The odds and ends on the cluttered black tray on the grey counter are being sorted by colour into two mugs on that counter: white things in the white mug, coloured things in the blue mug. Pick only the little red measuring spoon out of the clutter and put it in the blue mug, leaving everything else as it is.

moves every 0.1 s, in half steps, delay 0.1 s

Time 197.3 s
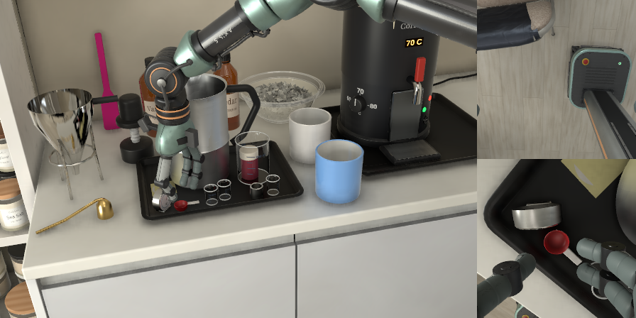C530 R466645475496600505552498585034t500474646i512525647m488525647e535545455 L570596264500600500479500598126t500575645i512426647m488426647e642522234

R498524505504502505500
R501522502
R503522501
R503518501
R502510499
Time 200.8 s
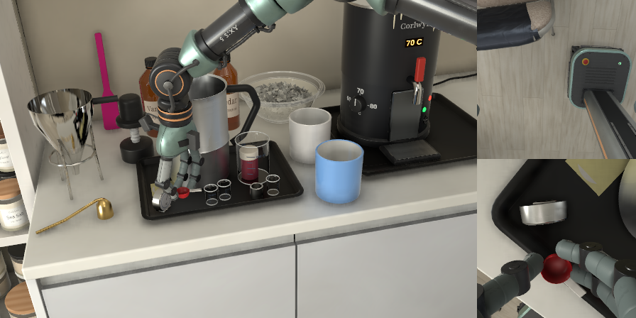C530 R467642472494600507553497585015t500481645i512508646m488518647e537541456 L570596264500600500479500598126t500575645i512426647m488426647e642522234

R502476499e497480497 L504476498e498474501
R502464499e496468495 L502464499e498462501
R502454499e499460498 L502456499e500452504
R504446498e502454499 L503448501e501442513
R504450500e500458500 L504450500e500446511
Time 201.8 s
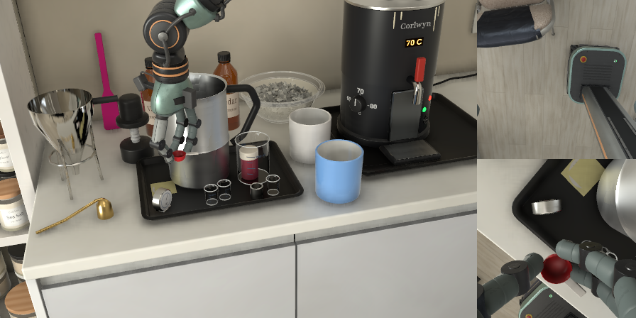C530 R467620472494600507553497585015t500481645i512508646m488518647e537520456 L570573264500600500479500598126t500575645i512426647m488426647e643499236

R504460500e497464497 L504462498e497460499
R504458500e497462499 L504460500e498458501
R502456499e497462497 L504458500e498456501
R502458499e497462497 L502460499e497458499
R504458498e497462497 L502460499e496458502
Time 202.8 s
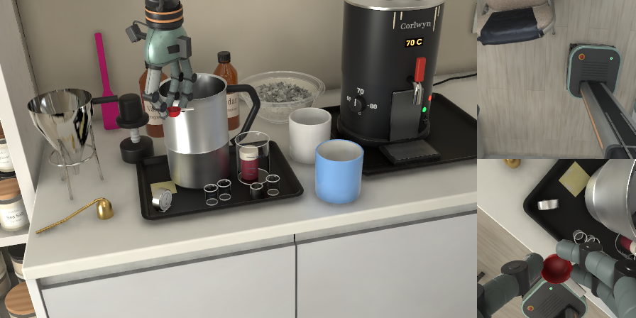C530 R467599472494600507553497585015t500481645i512508646m488518647e537498456 L570552264500600500479500598126t500575645i512426647m488426647e643478235

Le496486495
hold
hold
hold
Ri500499499 L504496500
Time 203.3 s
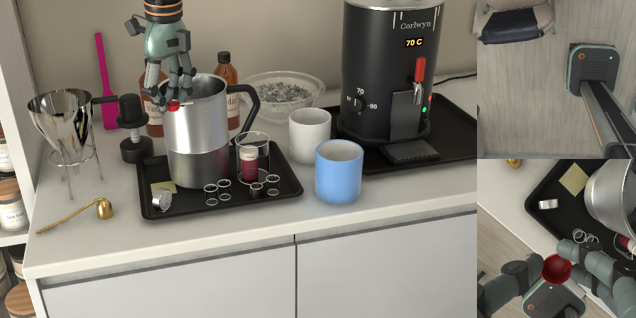C530 R467598472494600507553497585015t500481645i512508647m488518647e537497456 L570551264500600500479500598126t500575645i512426647m488426647e642477234

hold
R511498500499498498500
R520500500498496496500
R539506500499492492500
R560512502498486486500
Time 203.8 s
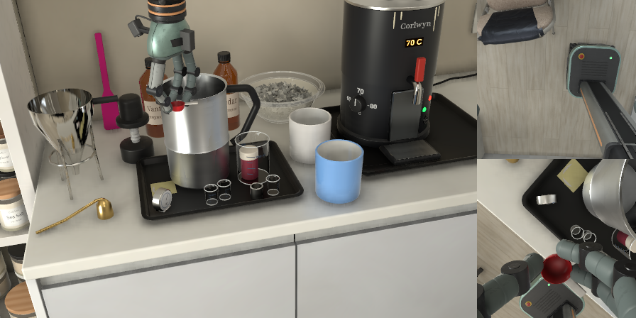C530 R471599472497600506550496586015t500481645i512508646m488518646e539496458 L570551264500600500479500598126t500575645i512426647m488426647e643477235

R579520505496482480500
R593524508496478476500
R598528510496476476500
R598530510494476476500
R594532512494476476500
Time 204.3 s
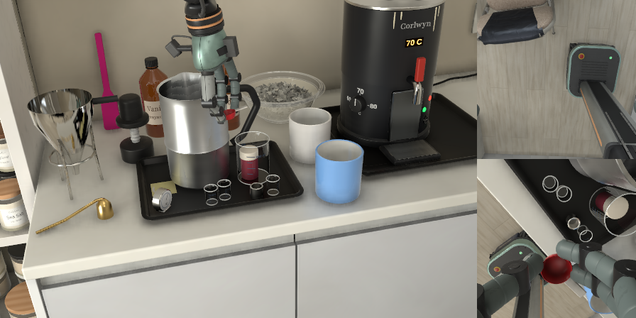C530 R495606474517598504530491595015t500481645i512508646m488518646e547498469 L570551264500600500479500598126t500575645i512426647m488426647e643477234

R595532513494476476500
R596532515494476476500
R596534515493476475500
R591532515494478476500
R591532513494478476500
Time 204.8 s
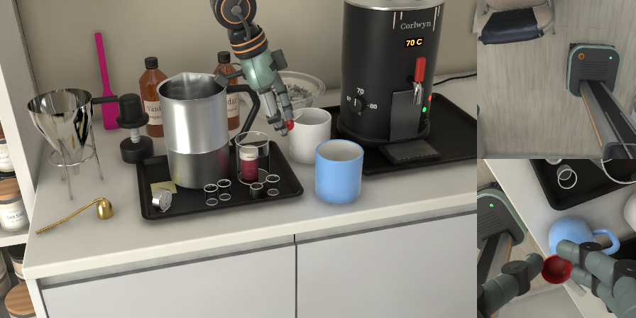C530 R521616479538593504506493600015t500481645i512508646m488518646e556506480 L570551264500600500479500598126t500575645i512426647m488426647e642477235

R579528512494480481500
R572526510495482483500
R556518509495486485500
R544514507497488488500
R532508504499492492500
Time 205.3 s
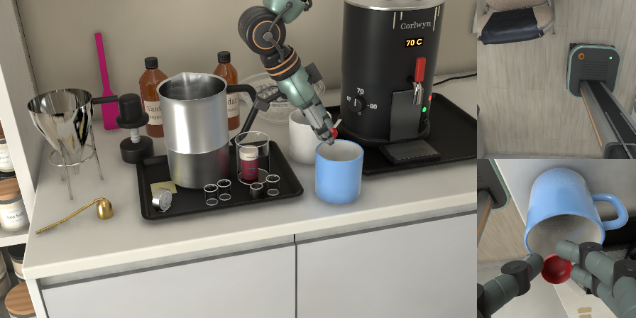C530 R538622482551586507490498599015t500481645i512508646m488518646e562513484 L570551264500600500479500598126t500575645i512426647m488426647e642477235

R520504500498496494500
R511502500
hold
hold
R504506500
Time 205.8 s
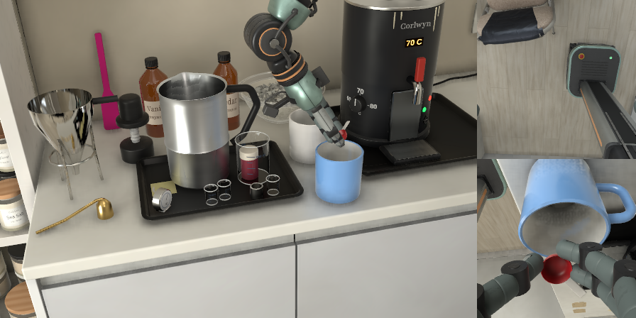C530 R541623482553585507488499599015t500481645i512508646m488518646e562514484 L570551264500600500479500598126t500575645i512426647m488426647e642477235

R507514501
R508522503
R508528503501500502500
R507522501
R506512499
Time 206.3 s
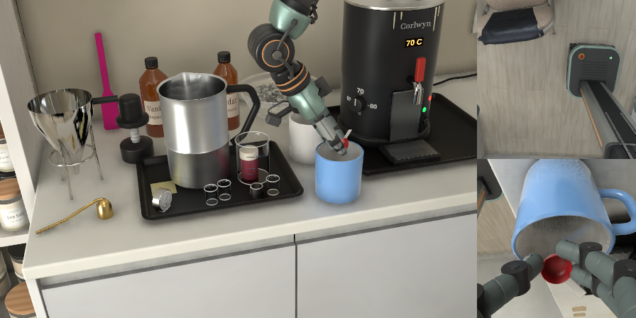C530 R542630483552585507488499599015t500481645i512508646m488518646e556514481 L570551264500600500479500598126t500575645i512426647m488426647e642477235

R504504500
hold
hold
hold
Rt500503499m500497499
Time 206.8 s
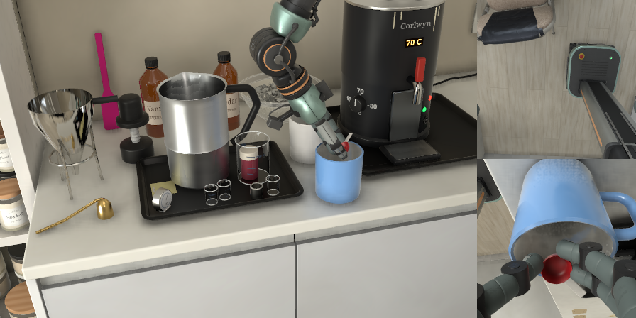C530 R542630483552585507488499599015t500481645i512508646m488518646e556514481 L570551264500600500479500598126t500575645i512426647m488426647e642477235

Rt500501500m500499500
Rt500499500i500501500m500501500
Rt500498500i500502500m500502500
Rt500496500i500504500m500503500
Rt500495500i500505500m500504500
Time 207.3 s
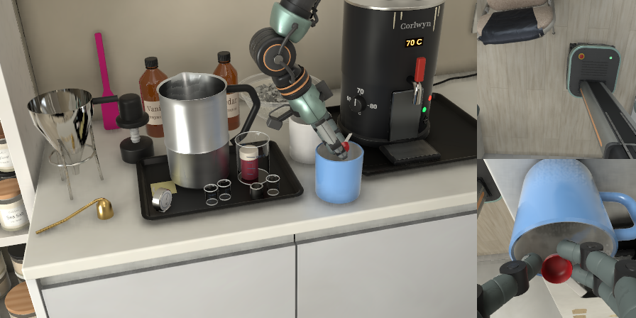C530 R542630483552585507488499599019t500479645i512510646m488520647e556514481 L570551264500600500479500598126t500575645i512426647m488426647e642477235

Ri500513500m500504500
Rt500499500i500512500m500502500
hold
hold
hold
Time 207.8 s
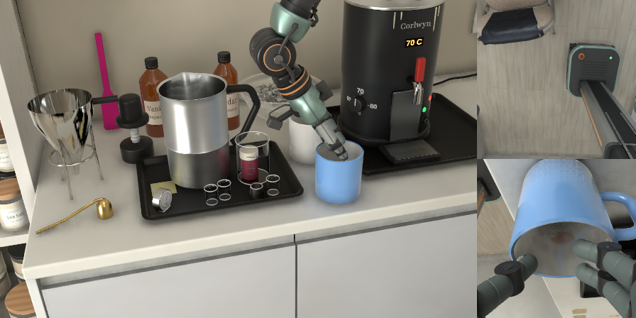C530 R542630483552585507488499599030t500476645i512523646m488524647e556514481 L570551264500600500479500598126t500575645i512426647m488426647e642477235

R500490500
R497480497
R489464496
R482450495
R473440492502500499500
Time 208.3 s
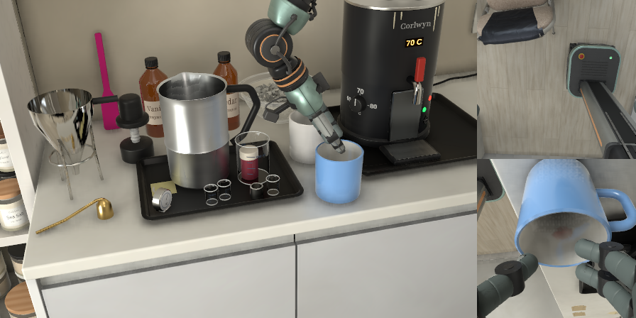C530 R540624482552585507488499599030t500476645i512523646m488524647e561513484 L570551264500600500479500598126t500575645i512426647m488426647e642477235

R465436489
R463440485
R466450486
R474462490
R482470493
